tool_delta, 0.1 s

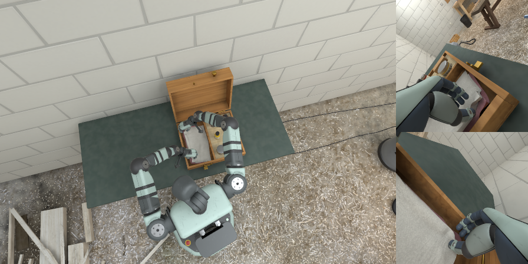R -111 1599 612, -3 100 0, -98 -3 -17, 19, tips 13 24 105, 17 58 105, 3 53 105, -10 55 102. L -62 1588 421, 1 100 0, -98 1 -18, 18, tips 12 -24 105, 18 -55 106, 3 -54 105, -10 -55 102. Base. Camera 2484, -1 94 35, 100 1 0

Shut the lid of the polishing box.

R501504453499499500497t500503500i500499500m500499500r500498500 L496506464502499498496t500496500i500503500m500501501r500502500 B500500500
